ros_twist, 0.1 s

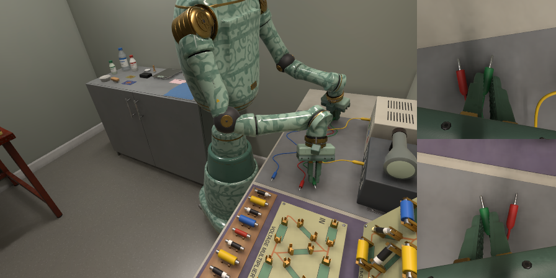R 470 -236 34, 15 -30 -94, -91 -41 -1, 10. L 465 233 30, 13 33 -94, 93 -37 0, 10. Base. Camera 536 -893 641, -50 66 -56, 84 53 -11

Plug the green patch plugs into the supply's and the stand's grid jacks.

right_twist: {linear: {x: 0.053, y: 0.163, z: 0.096}, angular: {x: -0.02, y: 0.02, z: 0.86}}
right_gripper: {position: 0.000}
left_twist: {linear: {x: 0.047, y: -0.061, z: 0.101}, angular: {x: 0.01, y: -0.02, z: -0.87}}
left_gripper: {position: 0.000}
cmd_vel: {linear: {x: 0.000, y: 0.000}, angular: {z: 0.00}}
